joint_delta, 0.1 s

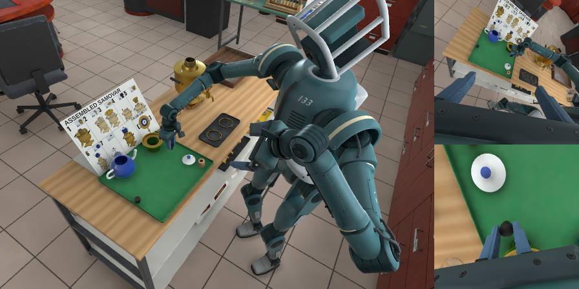R joints 50 47 -70 78 -114 74 -100, 486 -319 71, 0 0 -100, 77 64 0, 24. L joints 69 64 -28 124 -66 82 24, 373 172 533, 28 -69 -66, -69 -62 36, 110. Torso joints 492. Base. Camera 648 611 1056, -28 -64 -72, -94 33 7

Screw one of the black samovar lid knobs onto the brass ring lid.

R518570519568535539491488 B500500500
